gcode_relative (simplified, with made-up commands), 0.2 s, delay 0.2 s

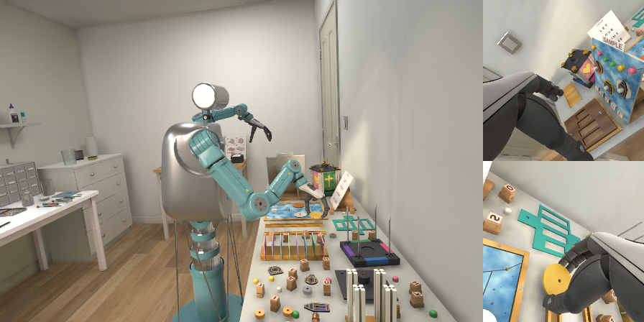R 517 -167 49, -1 0 -100, 78 -63 -1, 50, tips 15 12 124, 21 78 125, 4 78 126. L 360 400 333, 0 0 -100, -99 17 0, 96, tips 15 12 123, 21 -106 124, 4 -106 125. Base. Camera 157 -1327 507, 4 98 -17, 99 -6 -8

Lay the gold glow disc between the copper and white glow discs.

T1 G91 G1 X-18.5 Y39.2 Z-1.3 A-0.1 B-0.1 C6.6 S35.5
